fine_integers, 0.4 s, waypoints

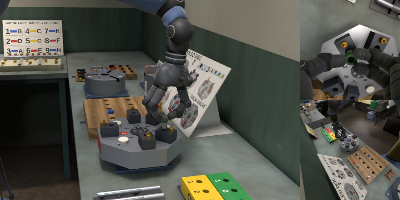R 465 -891 961, -11 4 -99, -98 14 12, 12, tips 0 -18 158, 15 15 160, -15 17 161. Camera -166 -1609 1356, 59 74 -33, 79 -61 3
46455,-89136,96144,20142,-23308,-1645,1173,0,-1841,15836,1517,1478,16016,-1517,1685,16073

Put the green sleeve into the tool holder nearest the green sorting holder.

46530,-89070,95083,20186,-23339,-1661,0,0,-837,15238,1517,688,15541,-1517,693,15493
